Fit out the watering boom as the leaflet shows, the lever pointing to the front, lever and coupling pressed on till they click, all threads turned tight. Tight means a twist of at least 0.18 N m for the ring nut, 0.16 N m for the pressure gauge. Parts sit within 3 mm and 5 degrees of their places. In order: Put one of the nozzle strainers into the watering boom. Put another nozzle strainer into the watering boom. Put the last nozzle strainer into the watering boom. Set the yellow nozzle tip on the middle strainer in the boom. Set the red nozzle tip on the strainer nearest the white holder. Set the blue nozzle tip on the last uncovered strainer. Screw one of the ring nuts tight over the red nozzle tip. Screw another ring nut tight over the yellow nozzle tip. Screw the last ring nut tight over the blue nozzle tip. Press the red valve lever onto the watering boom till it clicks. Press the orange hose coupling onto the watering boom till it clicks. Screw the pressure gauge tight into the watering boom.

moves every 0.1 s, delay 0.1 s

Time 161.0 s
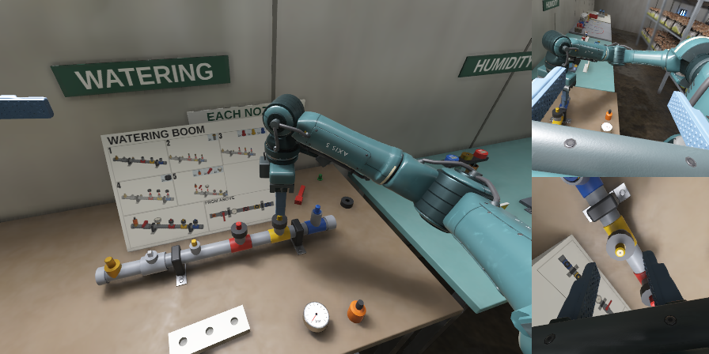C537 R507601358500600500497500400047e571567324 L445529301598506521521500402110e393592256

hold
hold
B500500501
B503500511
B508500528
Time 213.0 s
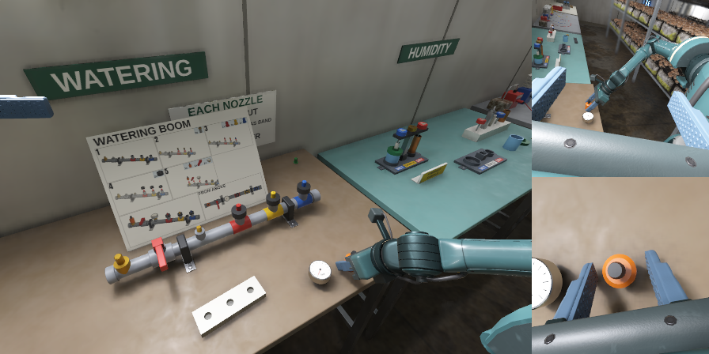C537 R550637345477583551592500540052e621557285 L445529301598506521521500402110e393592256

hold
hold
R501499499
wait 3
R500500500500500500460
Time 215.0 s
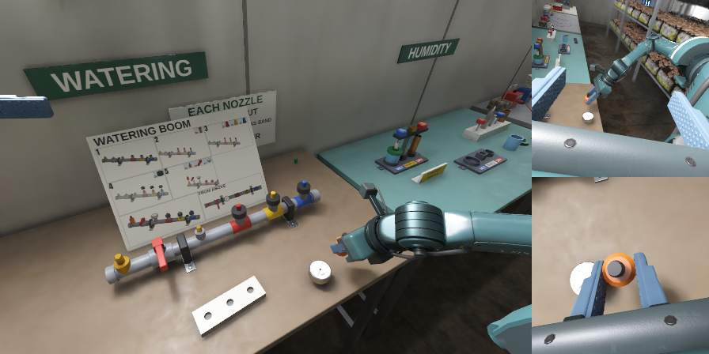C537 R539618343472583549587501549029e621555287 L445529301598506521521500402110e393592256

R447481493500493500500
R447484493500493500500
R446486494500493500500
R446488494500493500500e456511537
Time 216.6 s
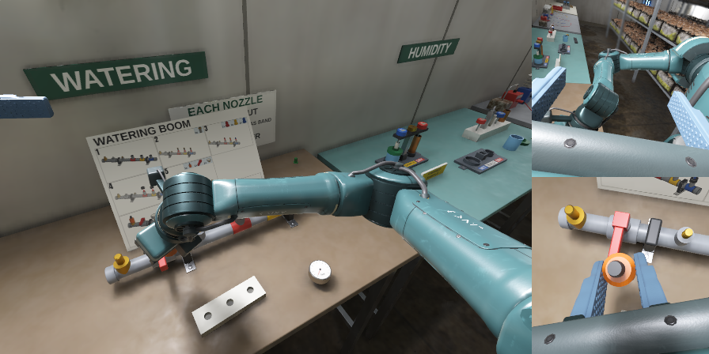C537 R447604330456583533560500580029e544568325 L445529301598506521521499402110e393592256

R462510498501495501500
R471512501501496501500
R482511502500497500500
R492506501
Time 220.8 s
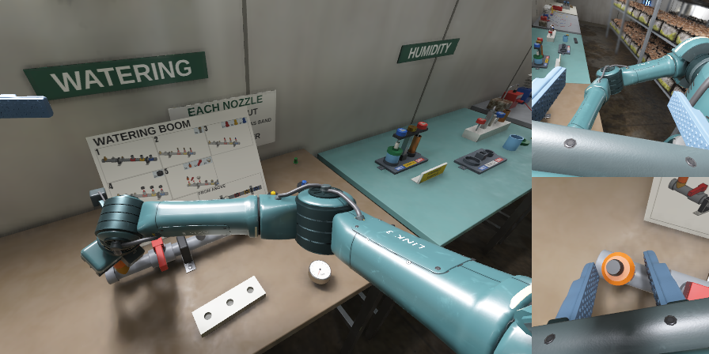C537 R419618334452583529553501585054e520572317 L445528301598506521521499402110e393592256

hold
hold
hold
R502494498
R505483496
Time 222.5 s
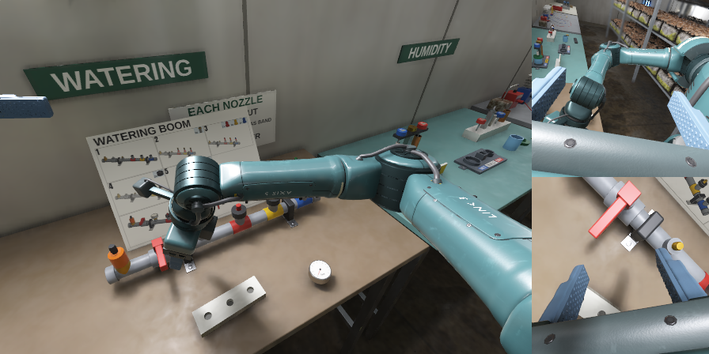C537 R461608332468593520505481598072e555560328 L445529301598506521521499402110e393592256

R543507502501483491500e533492498
R544507502501483491500e533490497
R544507502501483491500
R543507502500483492500
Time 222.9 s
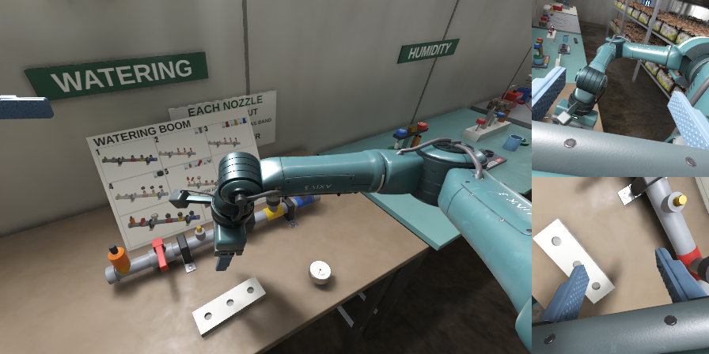C537 R477610333475596515481479596072e566558327 L445529301598506521521500402110e393592256

R544508502500483492500
R544508502499483492500
R543508502499482492500
R543508502499482492500
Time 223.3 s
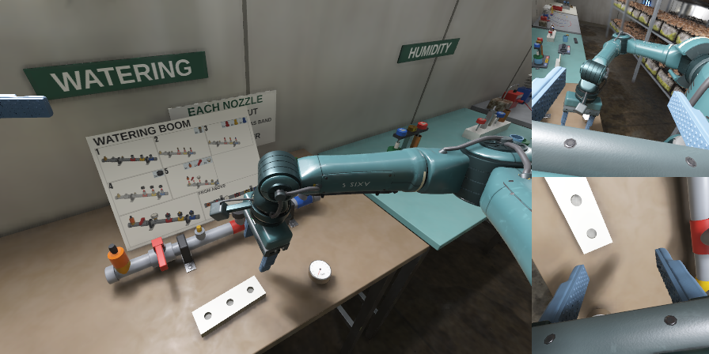C537 R498614334484598509452484586072e583555322 L445528301598506521521499402110e393592256

R543509502499482492500
R543509502498483493500
R542511502497483493500
R541513502497482493500
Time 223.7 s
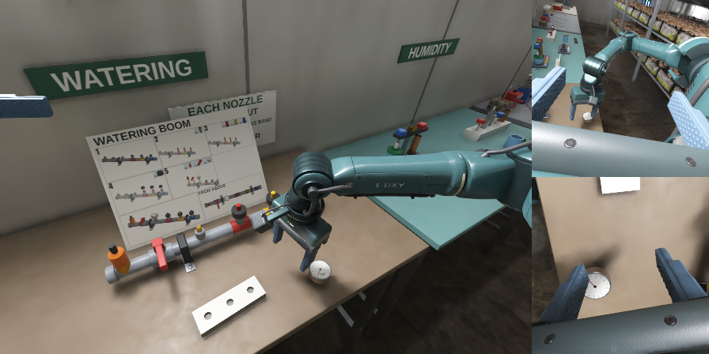C537 R516617335492600504431491572072e594554316 L445528301598506521521499402110e393592256

R536514502498483494500
R528516501498486495500
R518513500498491497500
R508507500
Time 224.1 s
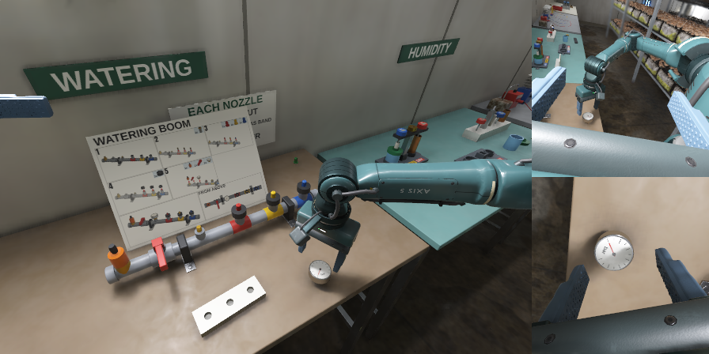C537 R529623335499600501417499556072e600555313 L445528301598506521521499402110e393592256

hold
hold
hold
hold
R498506499
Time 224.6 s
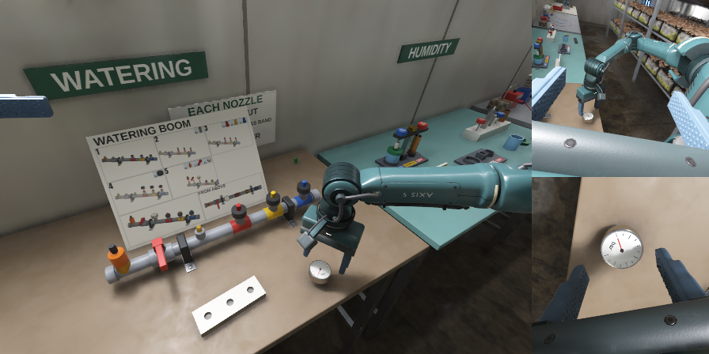C537 R531625335500600500415500553072e600555312 L445528301598506521521499402110e393592256

R496513498
R496518498
R497518499
R499517500501500500500e496504502
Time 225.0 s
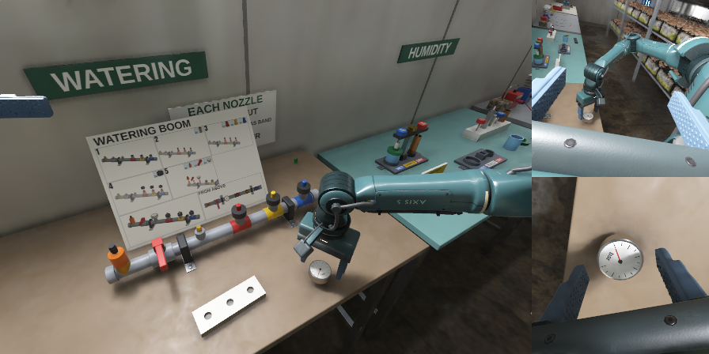C537 R530631335500600500415500553072e599558313 L445528301598506521521499402110e393592256

R500514500e496502502
R500508500
hold
hold
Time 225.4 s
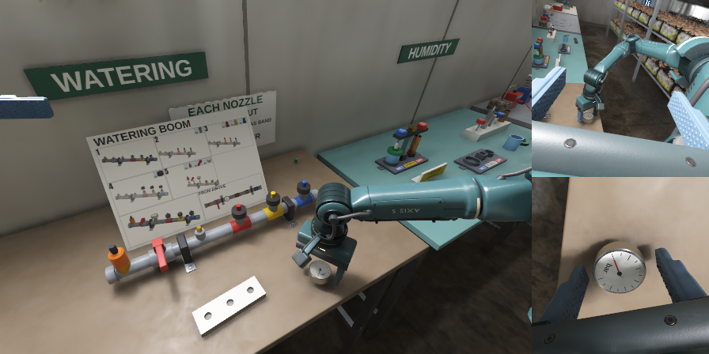C537 R530635335500600500415500553072e598559313 L445529301598506521521500402110e393592256

hold
R500500500500500500474
hold
hold
hold
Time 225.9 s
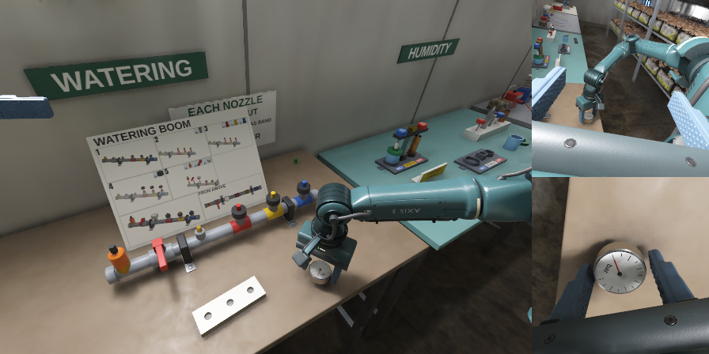C537 R530635335500600500415500553054e598559313 L445529301598506521521499402110e393592256

hold
hold
R499494501500499500495
R497483502
R489473505500498500500
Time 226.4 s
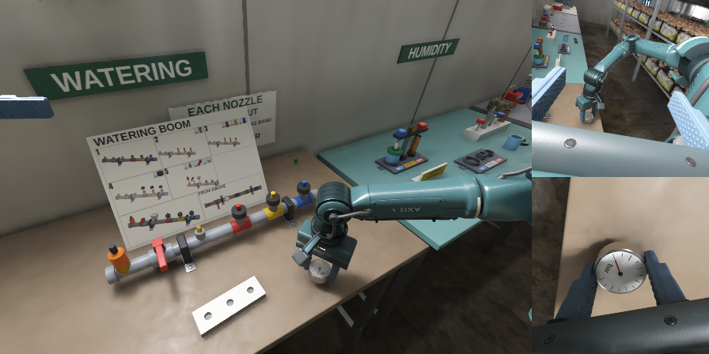C537 R529633335500600500415500553050e598558313 L445529301598506521521499402110e393592256

R477468508
R467467512500497500500
R461469515500496500500
R457472517500496500500
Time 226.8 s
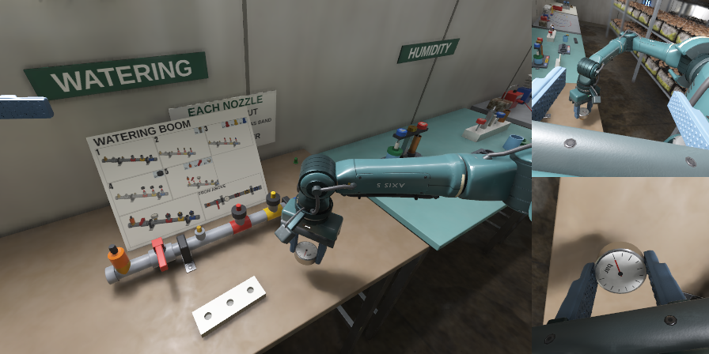C537 R519620339500600500413500549050e592555318 L445529301598506521521499402110e393592256

R456475517500497500500
R454477517500497500500
R453480518500496500500
R452483518500496500500
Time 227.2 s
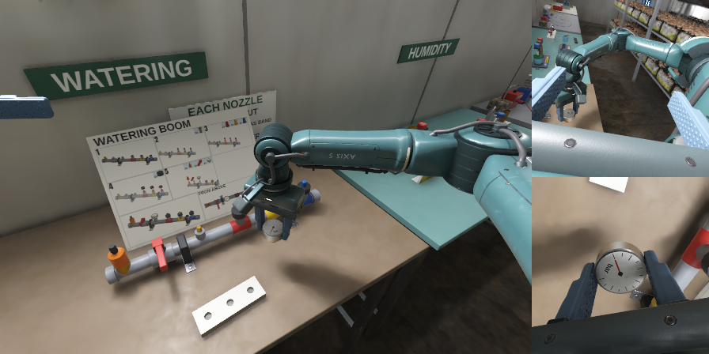C537 R500610346500600499411501545050e575552326 L445529301598506521521499402110e393592256

R452487518501497500500
R451491518501497500500
R450494519501496500500
R453498518501496500500
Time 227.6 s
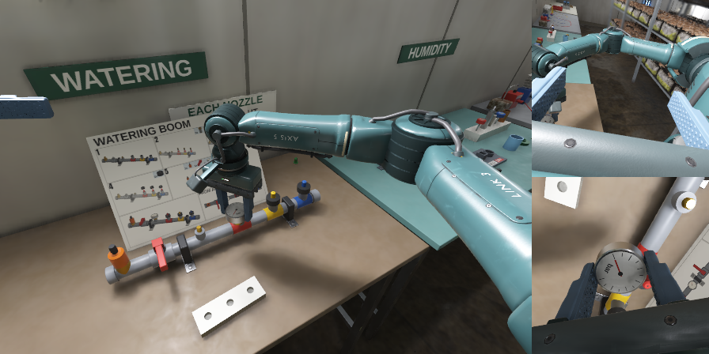C537 R479605353501600499408501540050e553549329 L445529301598506521521499402110e393592256

R458502515501497500500
R466507510501498501500
R476513505501498501500
R486513502
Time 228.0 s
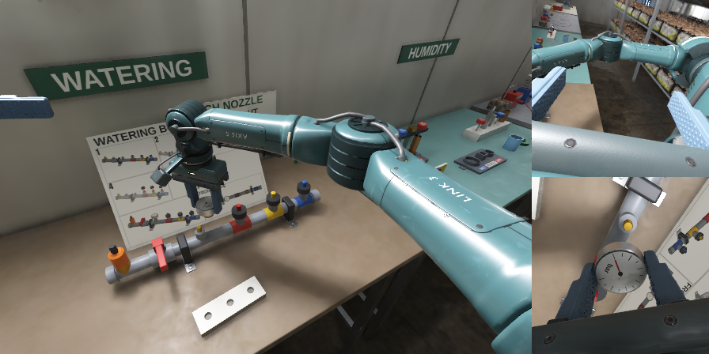C537 R463606358500600499407501536050e532549326 L445529301598506521521499402110e393592256

hold
hold
R501500500
hold
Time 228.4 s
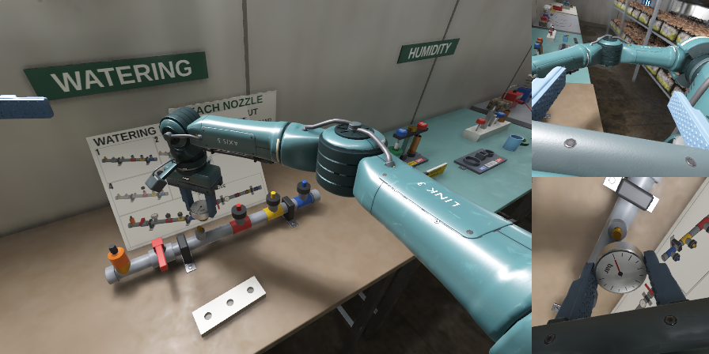C537 R461609358500600500407500536050e527551325 L445529301598506521521500402110e393592256

R499501497
R496501492
R495502488
R495503488500501500500
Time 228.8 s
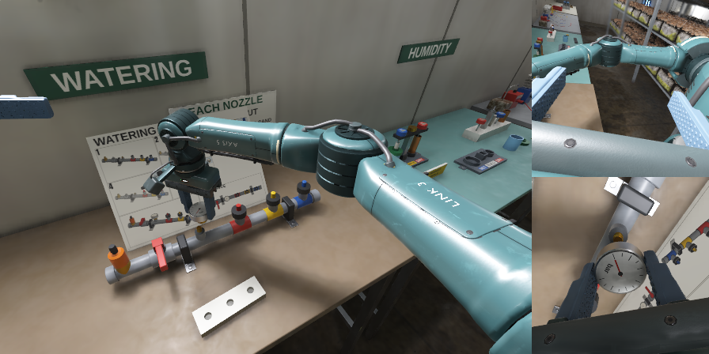C537 R459610355500600500407500536050e527551325 L445529301598506521521499402110e393592256

R497506492
R498507496
R499508499
R500508500
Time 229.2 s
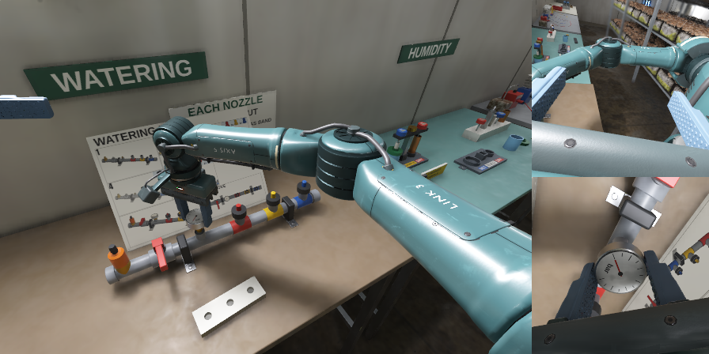C537 R458612353500600500407500537050e527552325 L445529301598506521521499402110e393592256

R500508500
R500506500
R500504500
hold
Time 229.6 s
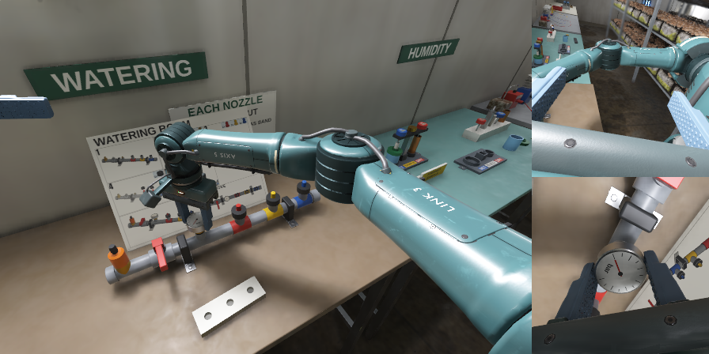C537 R458614353500600500407500537050e527554325 L445529301598506521521500402110e393592256

R500504501500512500500
R500504501500533500500
R500504500500549500500
R500504500500555500500
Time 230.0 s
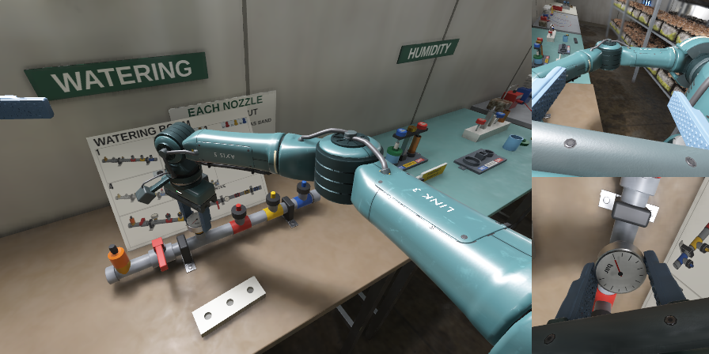C537 R458614353500600500428500570050e527554325 L445529301598506521521500402110e393592256

R500504500500555500500
R500504500501556500500
R500504500501555500500
R500504500501555500500
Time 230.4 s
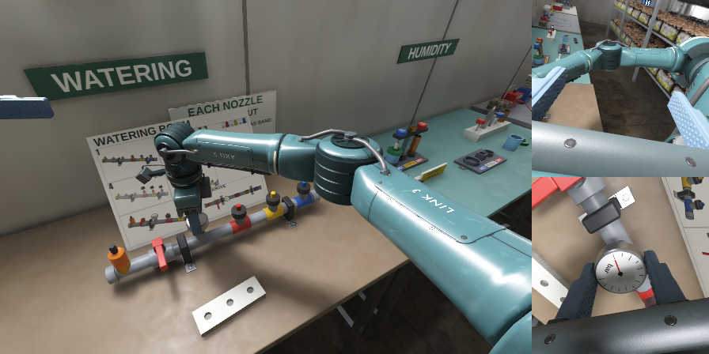C537 R458614353500600499499501600050e527555324 L445529301598506521521500402110e393592256

R500504500501556500500
R500504500501556500500
R500504500501556500500
R500504500501555500500
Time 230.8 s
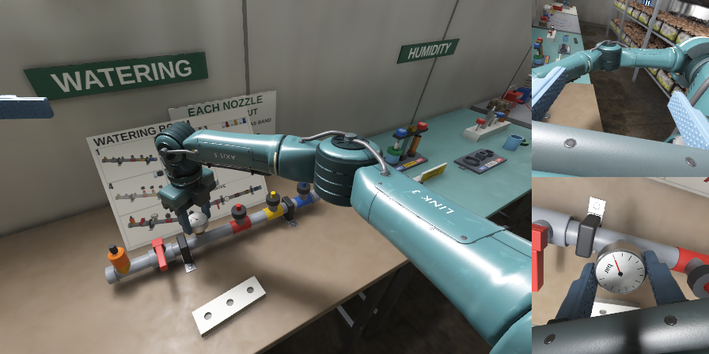C537 R458614354500600499571501571050e527555324 L445529301598506521521500402110e393592256

R500504500501556500500
R500504500501556500500
R500504500501556500500
R500504500501555500500
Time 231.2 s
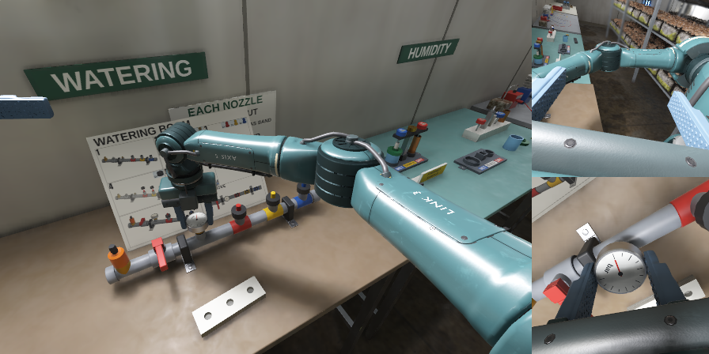C537 R458614354499600500600501509050e527556324 L445529301598506521521500402110e393592256

R500504500501555500500
R500504500500555500500
R500504500500556500500
R500504500500556500500
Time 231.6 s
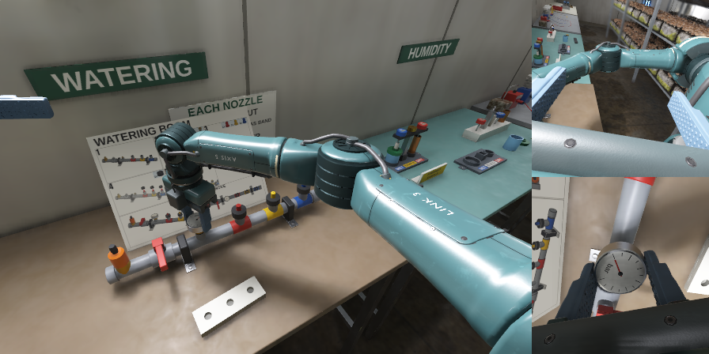C537 R458615354500600500570500428050e527557324 L445529301598506521521500402110e393592256

R500504500501556500500
R500504500501555500500e500500500
R500504500501543501500
R500504500501523501500
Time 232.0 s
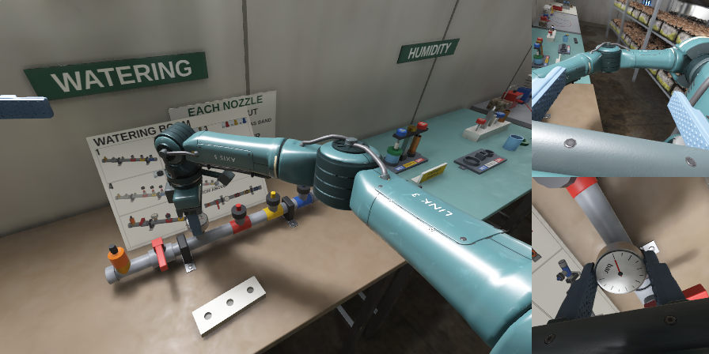C537 R458614354500600500504500400050e527556324 L445529301598506521521500402110e393592256

hold
hold
R500504500500501500510
hold
